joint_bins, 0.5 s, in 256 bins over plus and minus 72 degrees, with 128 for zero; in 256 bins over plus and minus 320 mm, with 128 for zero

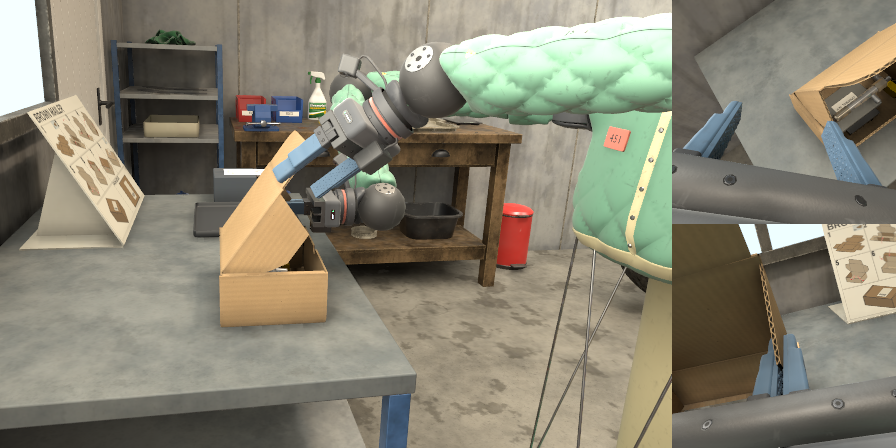R joints 90 41 -113 121 -14 -91 110, 815 -141 982, 99 -14 1, -14 -99 -1, 2. L joints 108 51 -106 117 62 -45 22, 827 131 1089, 66 -38 -64, -71 -59 -38, 82. Torso joints 626. Base. Camera 1026 853 1248, -31 -91 -28, -95 31 4

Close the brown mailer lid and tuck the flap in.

128 128 128 128 128 128 128 0 137 104 128 94 191 92 50 190 128 128 128 128
